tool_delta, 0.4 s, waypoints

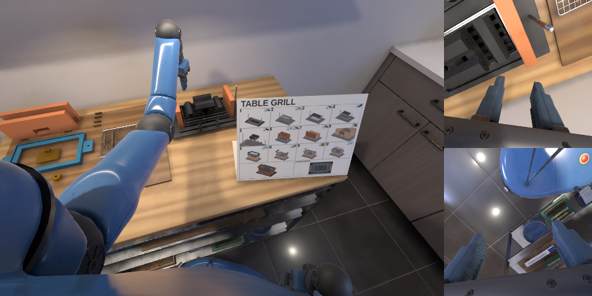R 242 749 17, 0 100 0, -97 0 23, 94. L -178 504 690, -5 98 18, -94 -11 32, 38. Base. Camera 1529, 0 81 59, 100 0 0

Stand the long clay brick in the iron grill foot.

R500500500 L553636509498501549500 B500500500
